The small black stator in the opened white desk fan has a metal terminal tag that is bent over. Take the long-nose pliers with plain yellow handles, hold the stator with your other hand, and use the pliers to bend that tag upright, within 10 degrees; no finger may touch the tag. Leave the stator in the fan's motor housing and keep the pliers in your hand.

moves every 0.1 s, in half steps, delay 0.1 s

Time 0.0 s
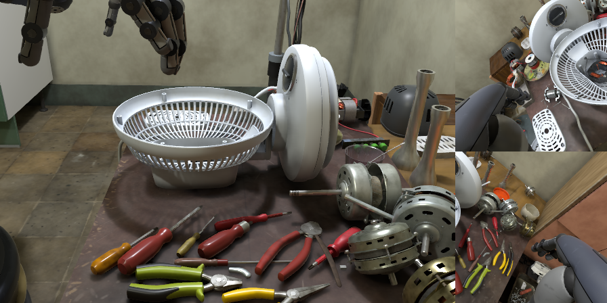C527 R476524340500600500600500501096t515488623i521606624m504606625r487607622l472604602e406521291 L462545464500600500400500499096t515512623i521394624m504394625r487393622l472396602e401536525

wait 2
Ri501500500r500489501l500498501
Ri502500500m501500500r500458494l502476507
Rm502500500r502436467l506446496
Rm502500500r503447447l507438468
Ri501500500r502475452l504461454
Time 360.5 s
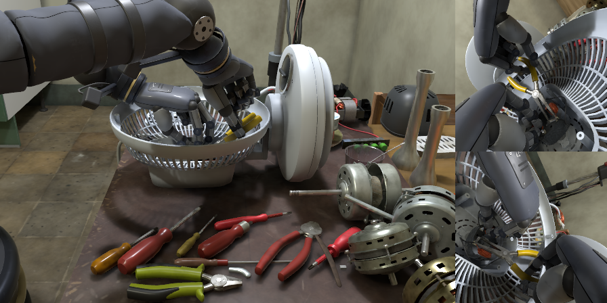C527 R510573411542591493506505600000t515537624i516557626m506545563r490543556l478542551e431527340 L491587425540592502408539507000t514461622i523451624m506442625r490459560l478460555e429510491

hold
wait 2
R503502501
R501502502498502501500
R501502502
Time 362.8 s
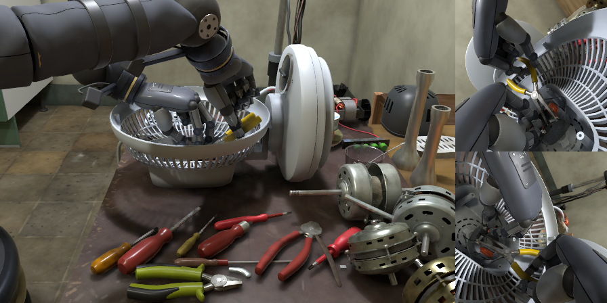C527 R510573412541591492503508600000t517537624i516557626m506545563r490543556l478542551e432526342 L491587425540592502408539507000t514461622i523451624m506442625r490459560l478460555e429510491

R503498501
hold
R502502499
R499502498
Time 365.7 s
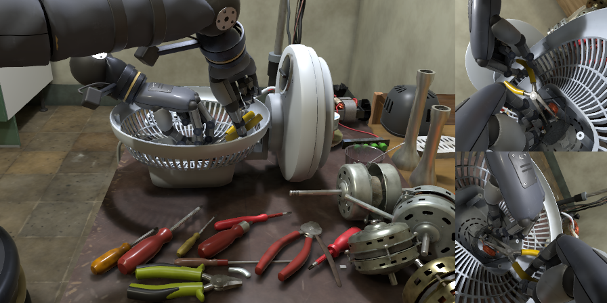C527 R510573413537592489491516598000t517537624i516557626m506545563r490543556l478542551e433523353 L491587425540592502408539507000t514461622i523451624m506442625r490459560l478460555e429510491

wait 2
L501510502501500502500
L499516503500500504500
L499514503t501501501i501498501m500504499r500500501l501500501
L497508503t501503502i501493501m501498500r500501503l500500502
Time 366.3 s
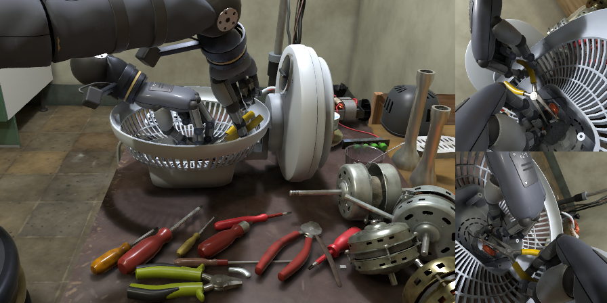C527 R511573413536592489491516598000t517537624i516557626m506545563r490543556l478542551e433523353 L491587425539592502408539507000t514462622i523451624m506444625r490459560l478460555e429510491

L499504503t501505502i501489501m501496500r501502504
Rt501520492 L499498503l500500502
L501494502501500502500t500507502r500500502l500500502
L500492500t500506502
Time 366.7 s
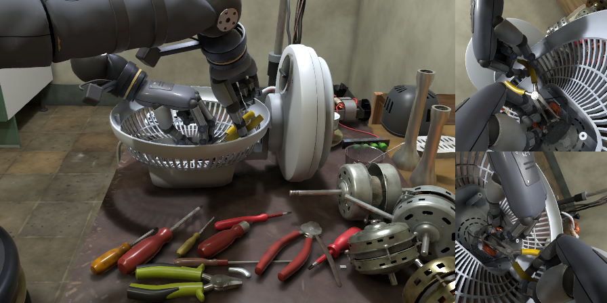C527 R511573413536592489491516598000t516537624i516557626m506545563r490543556l478542551e433523353 L491586425538593503408537507010t515465624i524441625m507440625r491461564l478460558e428509492

Lr500499501
Lt500501500r500499501
Lt500498499l501501501
Lr500500501
hold
L504496500
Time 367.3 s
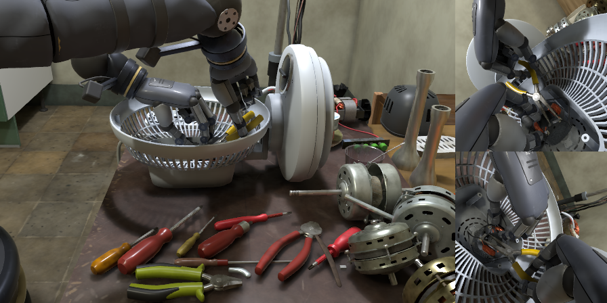C527 R511573413536592489491516598000t516537624i516557626m506545563r490543556l478542551e433523353 L491586425537593503407537507012t515467624i524440625m507440625r490460566l479461559e428508492

R497500499 L509492501
R497498499 L511492500
L510496498
L507498497
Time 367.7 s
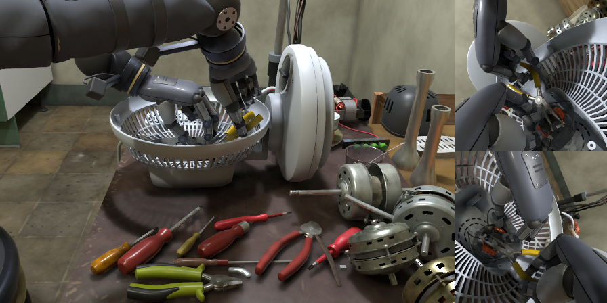C527 R510573413536592489491516598000t516537624i516557626m506545563r490543556l478542551e433523352 L493584425537593503407537507012t515467624i524440625m507440625r490460566l479461559e428507491

L503500497
L500500496
L500500496
Rt500520492 L500500496
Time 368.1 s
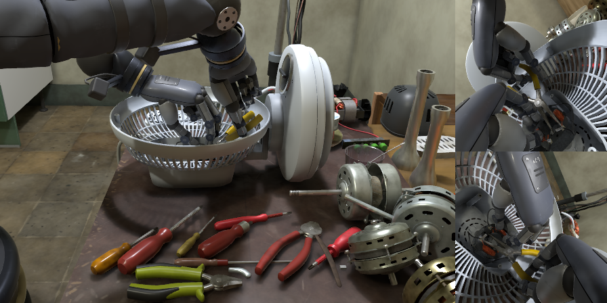C527 R510573413536592489491516598000t516537624i516557626m506545563r490543556l478542551e433523352 L494584424537593503407537507012t515467624i524440625m507440625r490460566l479461559e429507490

L500500496
hold
hold
hold
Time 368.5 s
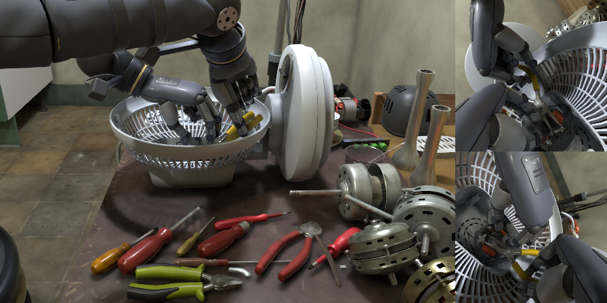C527 R510573413536592489491516598000t516537624i516557626m506545563r490543556l478542551e433523352 L494584424537593503407537507012t515467624i524440625m507440625r490460566l479461559e429508490

R497500499
Li500499500
R497500497 L501500497i500498501
hold
R497500499 L501500497
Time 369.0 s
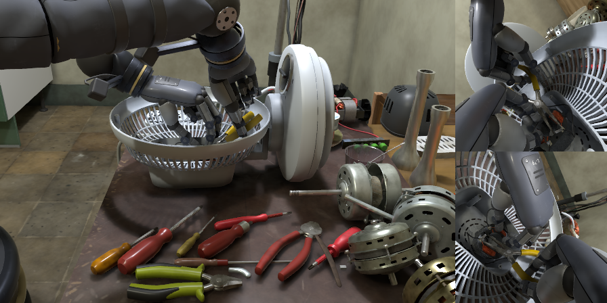C527 R510573413536592489491516598000t516537624i516557626m506545563r490543556l478542551e433523351 L494584424537593503407537507012t515467624i523440625m507440625r490460566l479461559e429508490

R497500499 L501500497
L501500497
R499498498
L499500498
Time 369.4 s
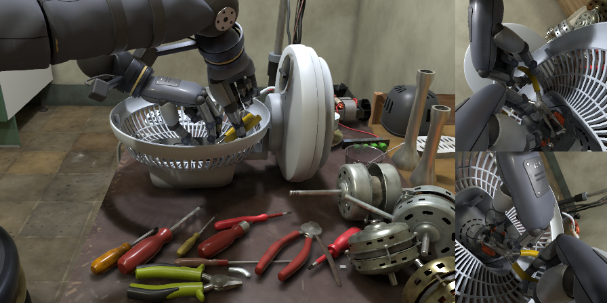C527 R510573412536592489491516598000t516537624i516557626m506545563r490543556l478542551e433524351 L494584423537593503407537507012t515467624i524439626m507440625r490460566l479461559e429508489

L501500497
hold
hold
Li501500499
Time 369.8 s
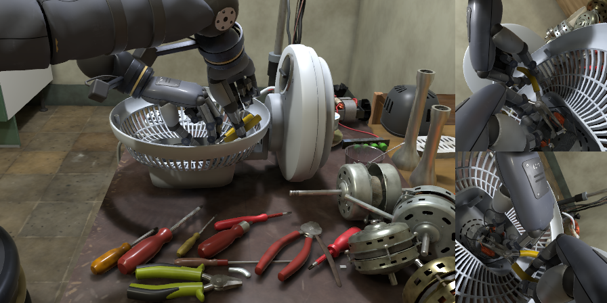C527 R510573412536592488491516598000t515537624i516557626m506545563r490543556l478542551e433524351 L494584423537593503407537507012t515467624i523439626m507440625r490460566l479461559e429508489

hold
hold
hold
R498498501
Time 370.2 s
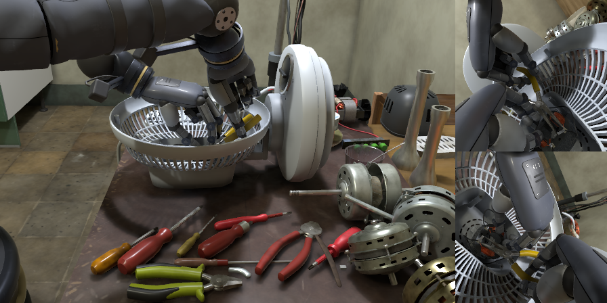C527 R510573412536592488491516598000t515537624i516557626m506545563r490543556l478542551e433524351 L494584423537593503407537507012t515467624i524440625m507440625r490460566l479461559e429508489

R496496500 Li500500501
hold
Li499499501
hold
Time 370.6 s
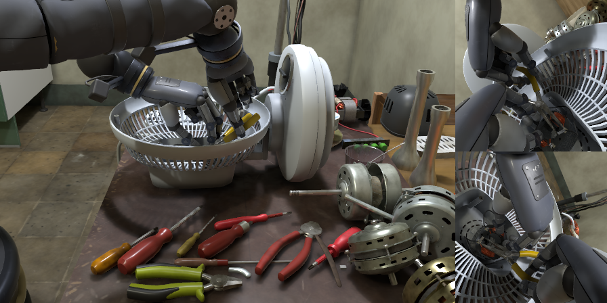C527 R509573412536592488491516598000t515537624i516557626m506545563r490543556l478542551e433523350 L494584423537593503407537507012t515467624i524440626m507440625r490460566l479461559e429508489

hold
L493500503500498500500
L487500505500494500500
L486498504500494500500i500501500
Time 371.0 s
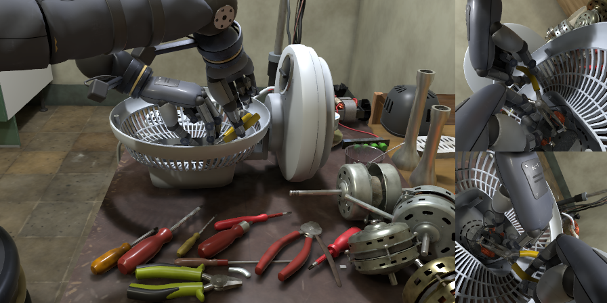C527 R509573412536592488491516598000t515537624i516557626m506545563r490543556l478542551e433523350 L493585423537593503407537506012t515467624i523439626m507440625r490460566l479461559e429508489

L487500499500494500500
L487502499500492500500
L484508498500492500500
L488508498
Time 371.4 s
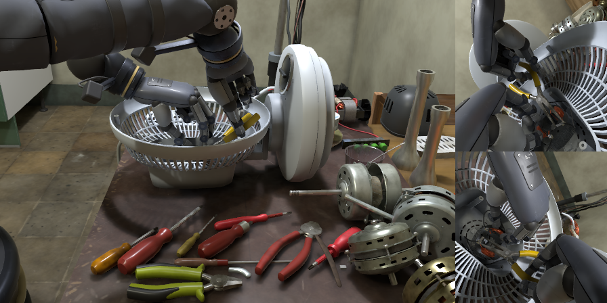C527 R509573412536592488491516598000t515537624i516557626m506545563r490543556l478542551e433523350 L490585423537593505407537501012t515467624i523440626m507440625r490460566l479461559e429509488

L496508500500498500500
hold
hold
hold
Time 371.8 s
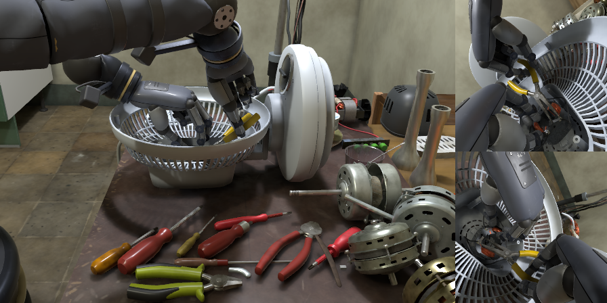C527 R509573412536592489491516598000t515537624i516557626m506545563r490543556l478542551e433524350 L489586423537593505407537500012t515467624i523440626m507440625r490460566l479461559e430509488

L500502500
L500508500
L500514500
L500516500t500501501
L500518500t500503502
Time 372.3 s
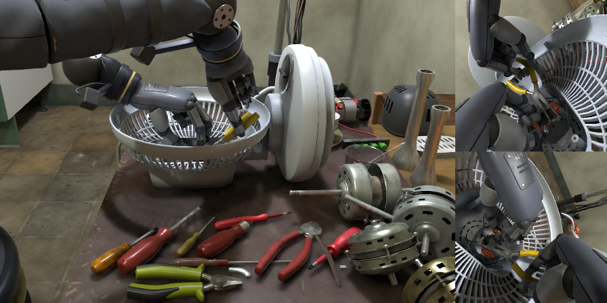C527 R509573412536592489491516598000t515537624i516557626m506545563r490543556l478542551e433523350 L489587423538593505407538500008t515463623i523440626m507440625r490460566l479461559e430510488

L501520502t500505502
L501522502t500508503
L502522504t501509503
Lt501507502i500506500m500504501
Lt501507502
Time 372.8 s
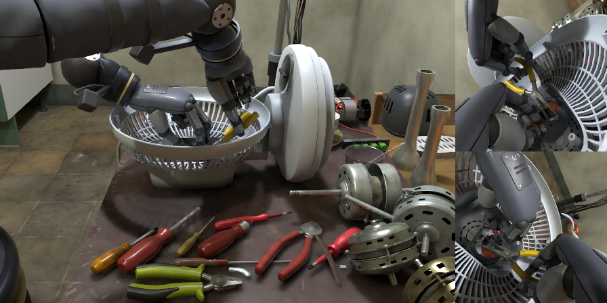C527 R509572412537592489491516598000t515537624i516557626m506545563r490543556l478542551e433524350 L489587423538592505407538500005t514460623i523440626m507440625r490460566l479461559e430511487

Li500507499m500505500
L502524504i500506500m499506500
L502526504
Lm500506500
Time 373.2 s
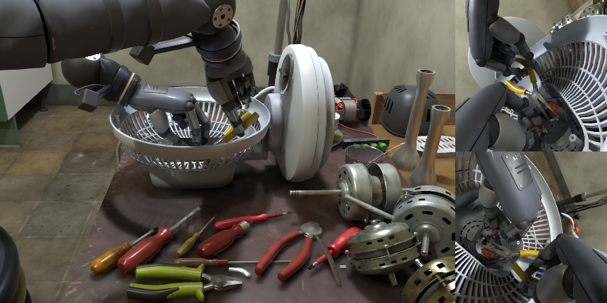C527 R509572412537592489491516598000t515537624i516557626m506545563r490543556l478542551e433524350 L489587423538592505408539500001t514462623i524448626m507443626r490460566l479461559e430511487

Lt501501501i500502499m500502499
Lt502496499i499503498m500504497r500500498l500500499
Lr500500497l500500498
Lt501497499i499503499m499506498l500500497
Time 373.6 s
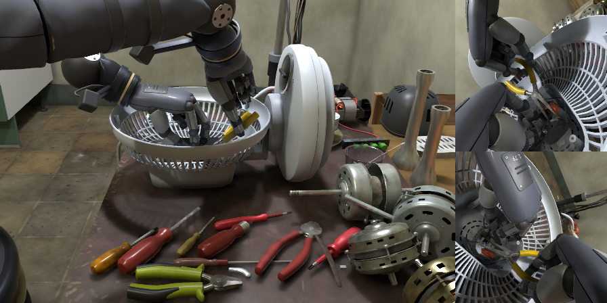C527 R509572412537592489491516598000t515537624i516557626m506545563r490543556l478542551e433524350 L489587423539592505408539500000t515460623i523451624m507443625r490460565l479461558e430511487

Lr500500497
Ll500499498
hold
Lr500499498l500499498
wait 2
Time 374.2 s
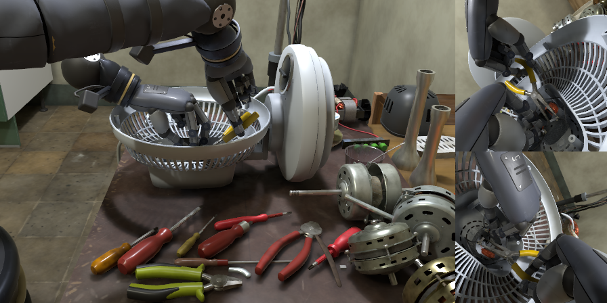C527 R509572412537592489491516598000t515537624i516557626m506545563r490543556l478542551e433524350 L490587423539592505408539500000t514461623i523452625m506443625r490459561l478460554e430511487

R504504500t501517494i503482493
R504506500t501515494i503483493
R504506500505496502500t501514495i503484494
R506506499510494502500t501513495i503485494
R506506498512494502500t501513496i502486495
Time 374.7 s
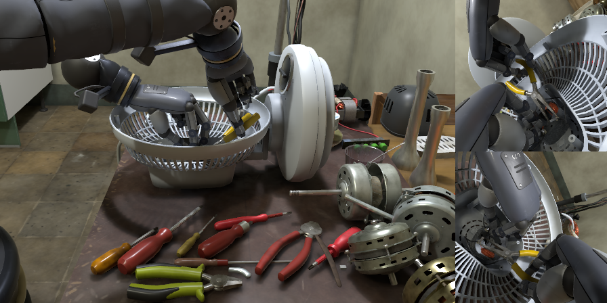C527 R510573412536593491489513599000t515537624i516557626m506545563r490543556l478542551e433524351 L490587423539592505408539500000t514461623i523452625m506443625r490459560l478460554e430511487

R504506498513494501500t501512496
R505506496513494501500i502486495
R506506498512492502500
R504504498512492502500i502487495
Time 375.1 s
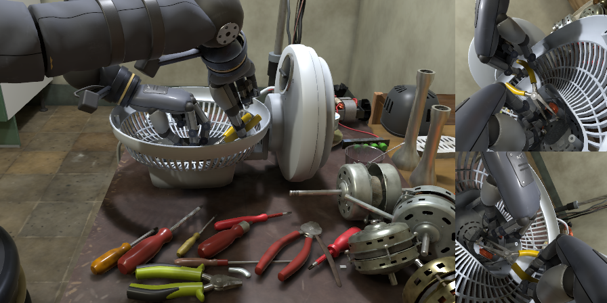C527 R510574412536593502485504599000t515537624i516558626m506545563r490543556l478542551e432527350 L490587423539592505408539500000t514461623i523452625m506443625r490459560l478460554e430511487

R502502499513494501500t500511496
R503502497513494501500
R503504497512492502500
R503504497512492502500
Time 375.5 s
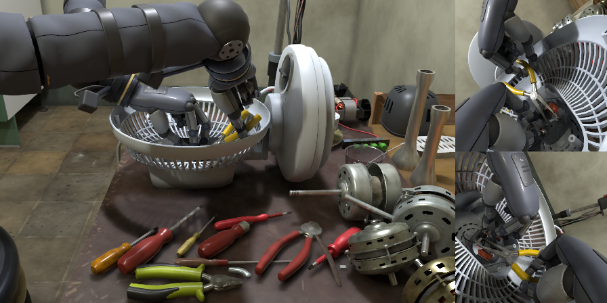C527 R510574412535593512479495598000t515537624i516557626m506545563r490543556l478542551e432529349 L490587423539592505408539500000t514461623i523452625m506443625r490459560l478460554e430511487

R502504499512494502500
R502502499
R502502499503498501500
Rt503511497
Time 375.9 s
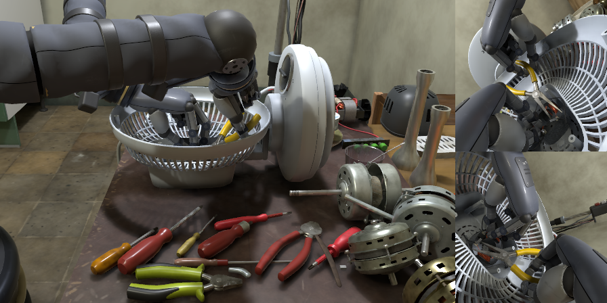C527 R510574412534592519476489596000t514537624i516557626m506545563r490543556l478542551e431530349 L490587423539592505408539500000t514461623i523452625m506443625r490459560l478460554e430511487

R503504501
hold
hold
R503502501496504502500 L500526504
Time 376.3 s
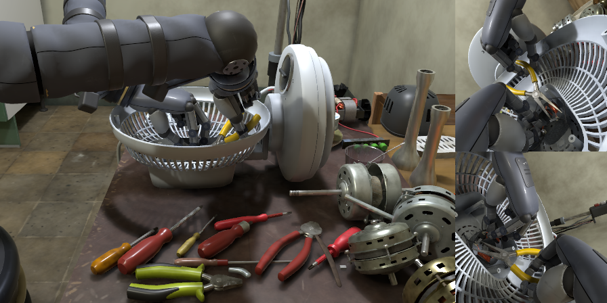C527 R510574412534592520476489596000t515536624i516557625m506545563r490543556l478542551e431530350 L490587423539592505408539500000t514461623i523452625m506443625r490459560l478460554e430511487

R503502501493506503500
R503502501493506503500
R503504503493508503500
R503504503491508504500
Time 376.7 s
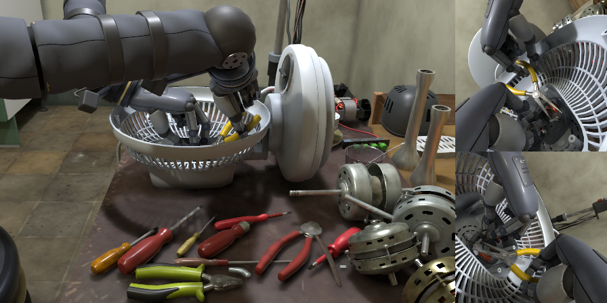C527 R510574412533593514480493598000t515536624i516557625m506545563r490543556l478542551e432529350 L490587423539592505408539500000t514461623i523452625m506443625r490459560l478460554e430511487

R503502501491506504500
R503502501493506503500
R503504501493506503500
R503504501493506505500
